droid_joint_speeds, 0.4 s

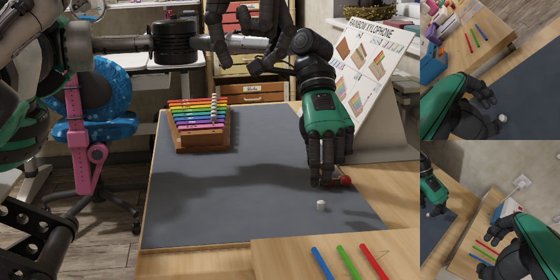R joints 126 70 -64 118 86 -98 46, 505 -262 298, 0 0 -100, 100 0 0, 36, tips 15 21 124, 24 73 125, 6 72 125, -10 40 66, -21 39 60. L joints 110 9 -88 57 115 -64 -48, 631 -92 71, 0 0 -100, 0 100 0, 24, tips 15 -27 124, 23 -66 125, 7 -66 125, -10 -40 66, -21 -39 59. Torso joints 85. Camera 434 -939 403, 3 96 -29, 100 -4 -5

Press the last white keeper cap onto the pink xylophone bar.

[0.00, 0.01, 0.00, 0.00, 0.00, 0.01, -0.01, 0.62, 0.000, 0.000, 0.000, 0.000, 0.000, 0.000, 0.000, 0.000, 0.000, 0.000, 0.000, 0.000, 0.000, 0.000, 0.000, -0.07, -0.05, 0.01, -0.08, -0.02, 0.02, -0.06, 0.76, 0.000, 0.000, 0.000, 0.000, 0.000, 0.000, 0.000, 0.000, 0.000, 0.000, 0.000, 0.000, 0.000, 0.000, 0.000, 0.000]
